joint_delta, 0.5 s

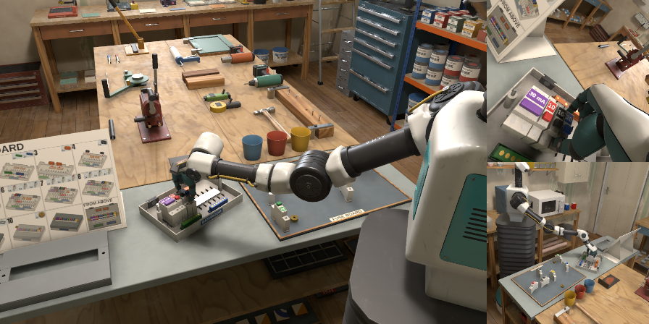R joints 48 0 40 -16 -54 28, 681 -268 68, 0 0 -100, 92 -38 0, 26, tips 14 17 124, 14 71 125, 7 45 62, -10 43 56, -22 42 51. Torso joints 454. Base. Camera 136 598 812, 32 -79 -53, -93 -37 -1

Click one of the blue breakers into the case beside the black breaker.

R492499525502482495485t501510499i501490498m500500500r500499500l501499500 B500500500
